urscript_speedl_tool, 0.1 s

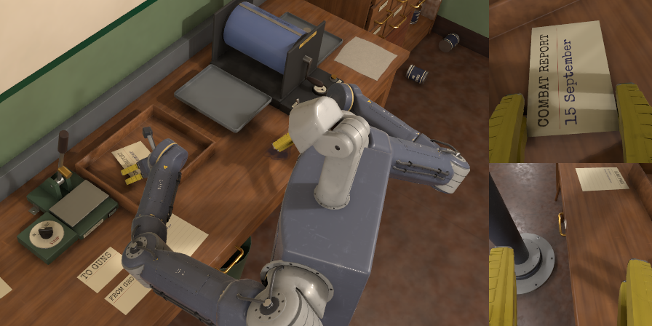R 248 1417 1245, -57 62 -54, -69 0 73, 110. L -183 1514 1278, -35 80 49, 83 2 56, 95. Camera 1537, 6 75 66, 100 -8 0

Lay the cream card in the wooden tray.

speedl(in_tool([0.000, 0.000, 0.000, 0.00, 0.00, 0.00]), a=5) # right
rq_move(0) # right
speedl(in_tool([0.000, 0.000, 0.000, 0.00, 0.00, 0.00]), a=5) # left
rq_move(2) # left
